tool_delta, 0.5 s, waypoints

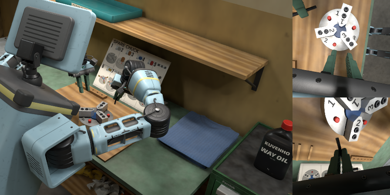R -55 744 1256, -33 90 30, -94 -34 -1, 6. L -203 705 1236, 20 96 -18, -72 2 -69, 24. Base. Camera 893, 6 50 86, 99 -11 0

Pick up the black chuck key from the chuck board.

R505544489479461405494 L511453473517526602500 B500500500
